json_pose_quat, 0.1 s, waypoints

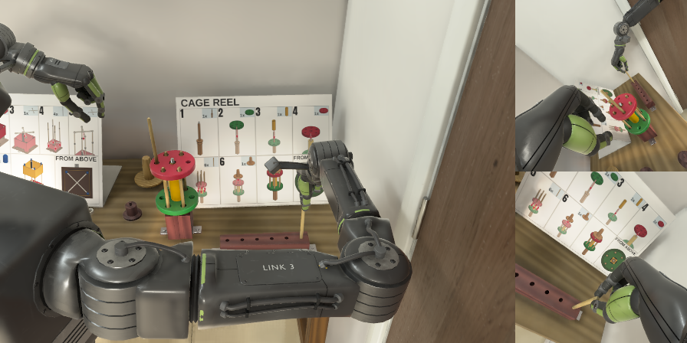R 547 -310 153, 0 0 -100, 90 43 0, 0, tips 15 36 125, 16 55 126, 6 43 68, -10 40 61, -21 39 55. L 424 137 348, 13 -26 -96, -43 85 -29, 8, tips 15 -31 124, 16 -64 125, 6 -43 74, -10 -40 66, -22 -39 59. Base. Camera -232 -503 836, 74 30 -60, 38 -93 1
{"right": {"position": [0.547, -0.310, 0.153], "rotation": [0.002, -0.534, -0.846, 0.001], "gripper": 0.000, "thumb": [0.015, 0.036, 0.125], "index": [0.016, 0.055, 0.126], "middle": [0.006, 0.043, 0.068], "ring": [-0.010, 0.040, 0.061], "little": [-0.021, 0.039, 0.055]}, "left": {"position": [0.424, 0.137, 0.348], "rotation": [0.035, -0.231, 0.962, -0.143], "gripper": 0.008, "thumb": [0.015, -0.031, 0.124], "index": [0.016, -0.064, 0.125], "middle": [0.006, -0.043, 0.074], "ring": [-0.010, -0.040, 0.066], "little": [-0.022, -0.039, 0.059]}, "base": [0.000, 0.000, 0.000]}

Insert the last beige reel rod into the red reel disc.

{"right": {"position": [0.547, -0.305, 0.169], "rotation": [0.004, -0.528, -0.849, 0.002], "thumb": [0.016, 0.043, 0.123], "index": [0.017, 0.048, 0.124], "middle": [0.006, 0.043, 0.067], "ring": [-0.010, 0.041, 0.060], "little": [-0.021, 0.040, 0.054]}, "left": {"position": [0.424, 0.138, 0.348], "gripper": 0.009, "index": [0.015, -0.064, 0.125]}, "base": [0.000, 0.000, -0.001]}
